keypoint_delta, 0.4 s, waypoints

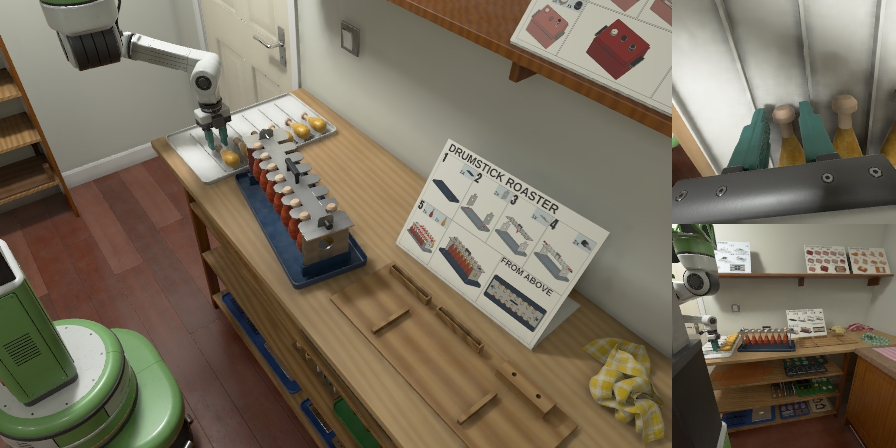R -367 970 1400, 0 100 -1, 81 0 58, 33. Base. Camera 1905, 0 68 73, 100 0 0

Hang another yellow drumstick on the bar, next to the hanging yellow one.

R500516500500501500499501501 B500499500
